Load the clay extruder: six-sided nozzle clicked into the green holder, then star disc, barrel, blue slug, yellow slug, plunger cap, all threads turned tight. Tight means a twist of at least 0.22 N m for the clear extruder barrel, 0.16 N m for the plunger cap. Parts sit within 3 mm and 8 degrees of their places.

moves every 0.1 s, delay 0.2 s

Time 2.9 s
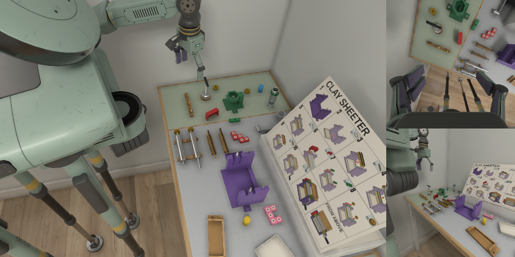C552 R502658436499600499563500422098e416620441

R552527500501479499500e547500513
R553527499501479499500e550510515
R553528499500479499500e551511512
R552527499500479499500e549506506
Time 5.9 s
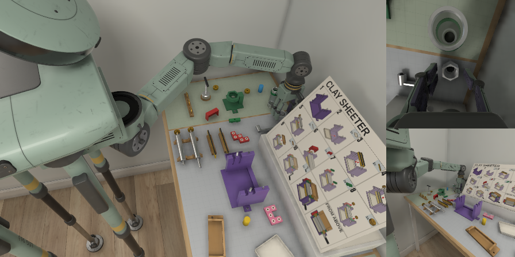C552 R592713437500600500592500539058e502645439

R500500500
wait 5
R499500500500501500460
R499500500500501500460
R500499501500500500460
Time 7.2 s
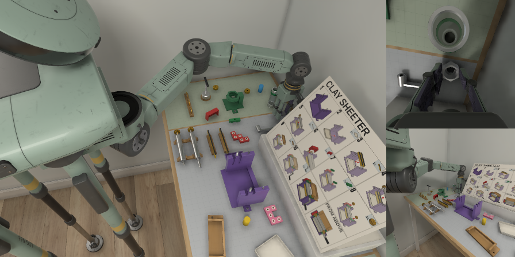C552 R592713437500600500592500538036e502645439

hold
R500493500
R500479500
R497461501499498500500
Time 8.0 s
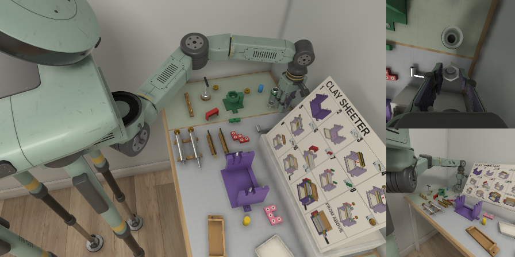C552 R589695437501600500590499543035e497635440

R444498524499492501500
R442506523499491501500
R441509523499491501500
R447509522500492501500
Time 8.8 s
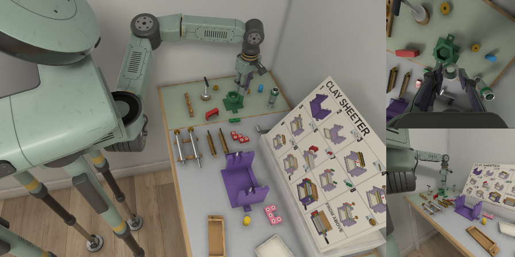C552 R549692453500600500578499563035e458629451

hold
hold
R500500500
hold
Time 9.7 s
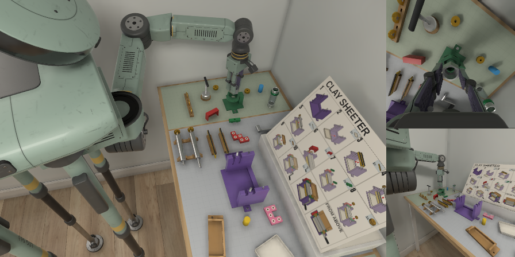C552 R542693456500600499574500568035e451630452

R498512501
R499511500
R500508500
R501506500
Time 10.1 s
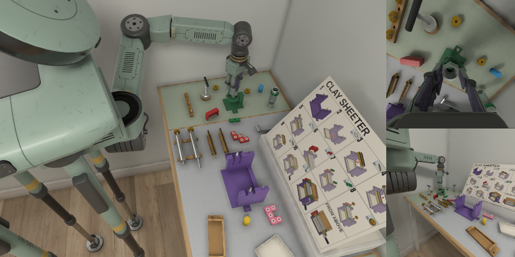C552 R541696456500600500573500568035e451631452

R500505500
R500504500
hold
R500501500
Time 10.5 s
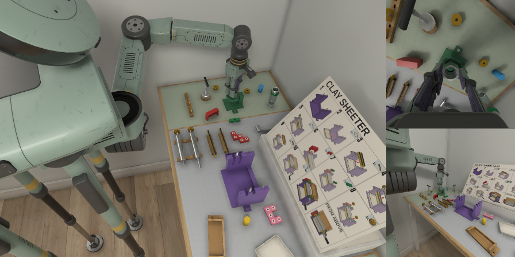C552 R541699456500600500573499568035e451632453

hold
hold
R500504500
R500508500
R500510500
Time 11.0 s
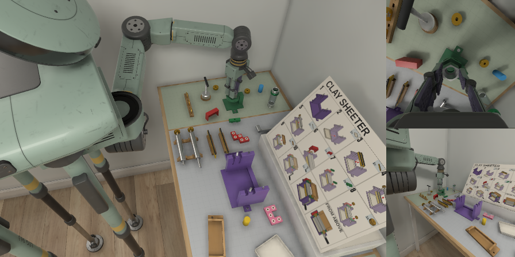C552 R541700456500600500573500568035e451633453

R500513500
R500515501
R499516501
hold
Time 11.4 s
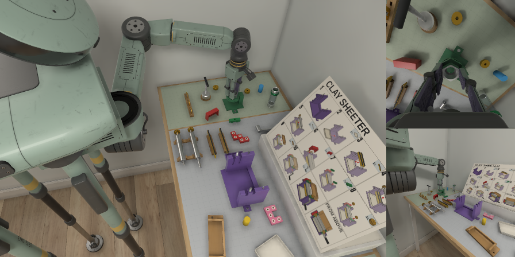C552 R541701456501600501573499568036e451633453

hold
hold
R500507501
R500502500
R500500500
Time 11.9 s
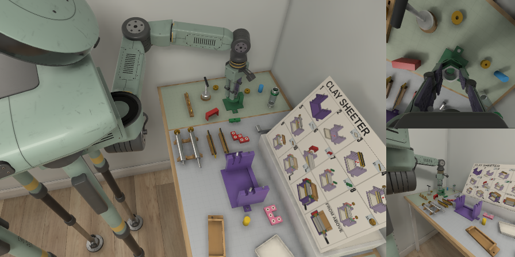C552 R541702456501600500573499568035e451634453

R499498501
hold
hold
R500500500500500500500
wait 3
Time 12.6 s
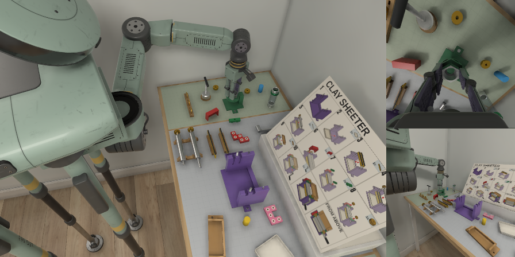C552 R541702456501600500573499568035e451634453

R500500500500500500513
hold
hold
hold
hold
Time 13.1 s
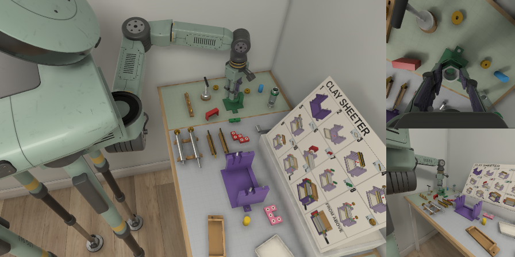C552 R541702456501600500573499568042e451634453

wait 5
R500500500500500501500
hold
hold
hold
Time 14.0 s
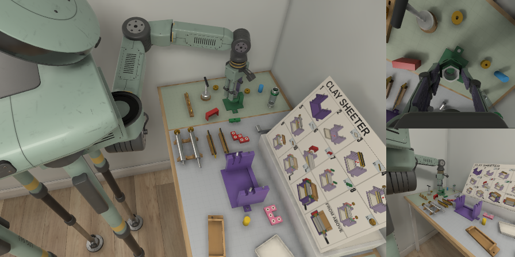C552 R541702456500600500573500568048e451634453

R498486500500500500540
R493470500500498500540
R479460500500489500540
R464459499500480500540e465489495
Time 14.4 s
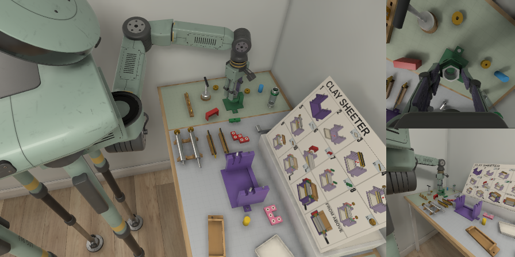C552 R541700456500600500573500568050e451632453

R452467499499477500537e453495494
R444478499499475500500
R441492499499475501500
R443506499499475501500e447511488
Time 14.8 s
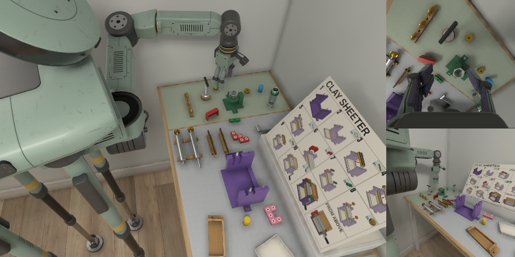C552 R524683455501600500550499586085e431625448

R459529500499475501500e461525495
R477548500500475501500e477526500
R491550499500475501500e492516502
R498538499500476500500
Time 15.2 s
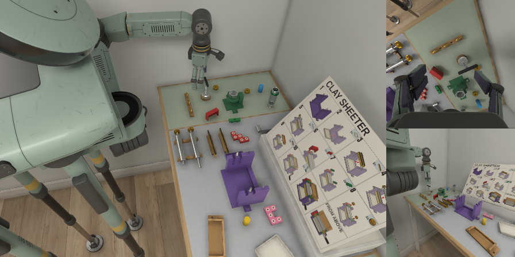C552 R505686455500600500520500598100e415629444

R499527500500481500500
R500519500500487500500
R500511500500493500500
hold
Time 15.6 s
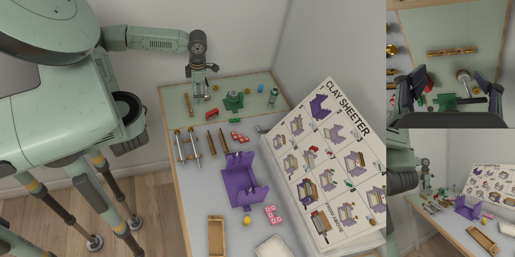C552 R503705454500600500483500599100e413635445

hold
R500499500500500500500
hold
hold
hold
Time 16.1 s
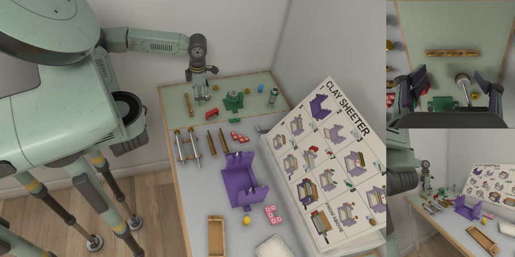C552 R503706454500600500479500598100e413636445

R490501499500499500460
R479502497500499500460
R474501497500499500460
R477501497499500500460
R486504499499500500460
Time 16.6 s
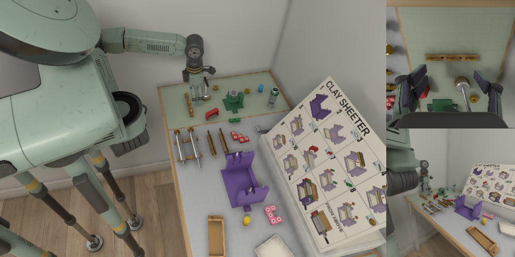C552 R498707454500600500478500598096e409636443

R495507500500500500460
R499510500500500500464
R500511500
R500511500
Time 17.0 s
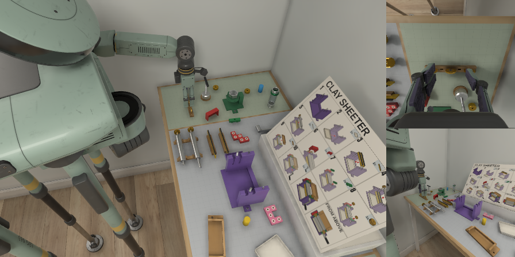C552 R492709453500600500478500598058e403637440

R500509500
R500506500
hold
hold
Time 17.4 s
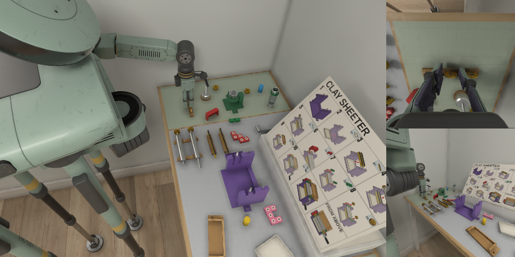C552 R492713453500600500478500598036e403639440

hold
R500499500500500500491
hold
R500500500
hold
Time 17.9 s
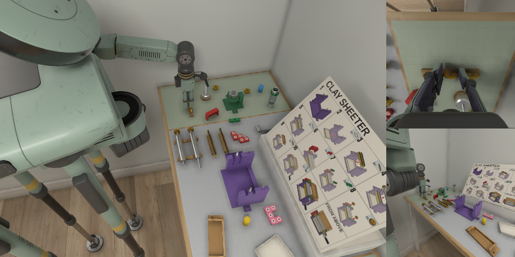C552 R492713453500600500478500598031e403639440

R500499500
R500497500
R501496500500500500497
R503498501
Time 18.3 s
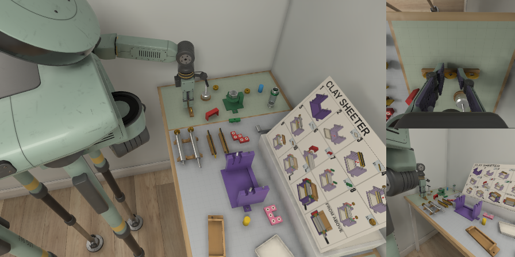C552 R492713453500600500478500598029e403639440

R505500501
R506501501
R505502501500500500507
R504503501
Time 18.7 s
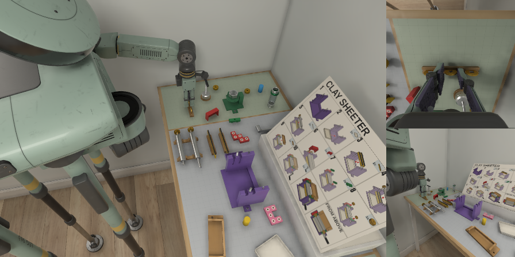C552 R493712453500600500478500598029e404638441

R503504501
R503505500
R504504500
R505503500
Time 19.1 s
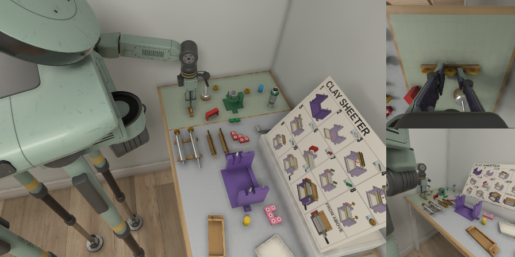C552 R494713454499600500478500598026e406639442

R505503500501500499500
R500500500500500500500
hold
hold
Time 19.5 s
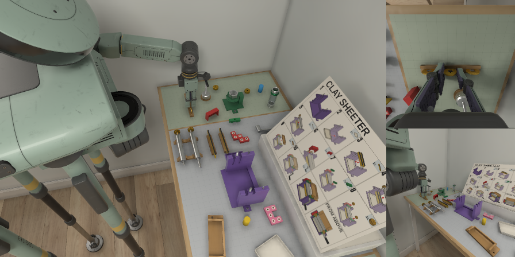C552 R495714454498600500479500598027e407639443

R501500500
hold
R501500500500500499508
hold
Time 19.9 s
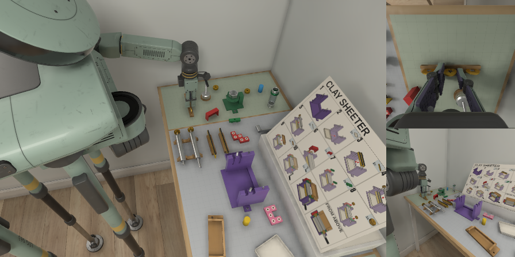C552 R495714454498600499479501598027e407639443

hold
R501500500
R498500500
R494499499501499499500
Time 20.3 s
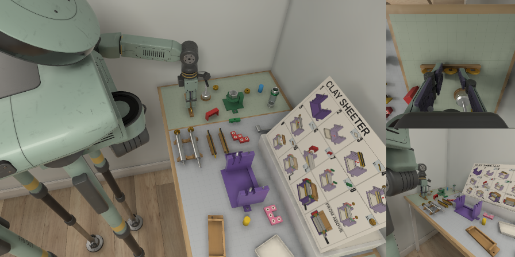C552 R495714454499600499479501598035e407639443

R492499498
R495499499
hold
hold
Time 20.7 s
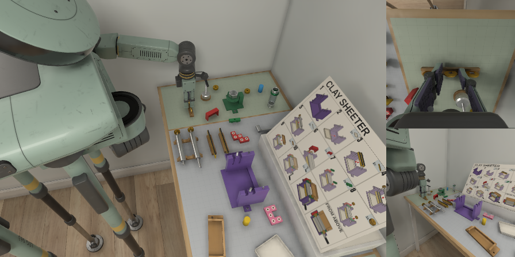C552 R492713453500600500478500598035e404638441

hold
hold
R499501500
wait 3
R499500500
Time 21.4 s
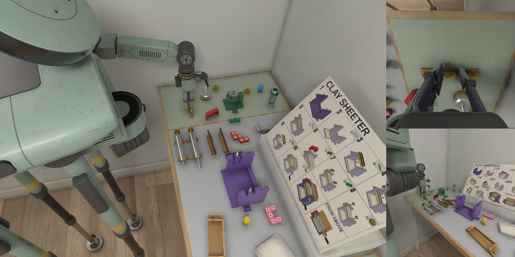C552 R492713453500600500478500598035e404639441

R498500500500501499500
hold
R500500499500500500500
hold
R500500500
